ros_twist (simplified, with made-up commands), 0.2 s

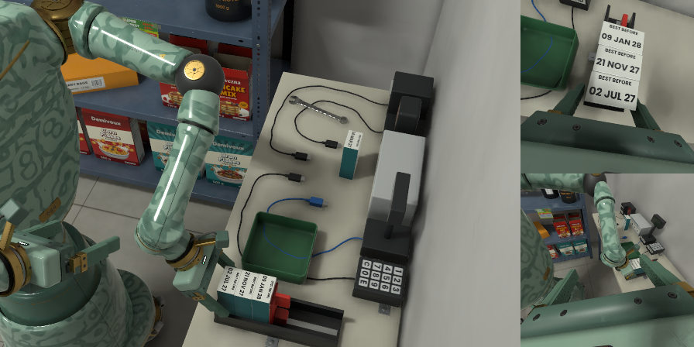R 404 -117 364, 7 85 -52, 97 7 25, 110. L 557 40 73, 57 14 -81, 25 -97 0, 78. Base. Camera 882 -422 1124, -31 56 -77, 87 49 0

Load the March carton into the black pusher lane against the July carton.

right_twist: {linear: {x: 0.000, y: 0.000, z: 0.000}, angular: {x: 0.00, y: 0.00, z: 0.00}}
right_gripper: {position: 0.110}
left_twist: {linear: {x: -0.081, y: -0.018, z: 0.175}, angular: {x: 0.00, y: 0.00, z: 0.00}}
left_gripper: {position: 0.078}
cmd_vel: {linear: {x: 0.000, y: 0.000}, angular: {z: 0.00}}
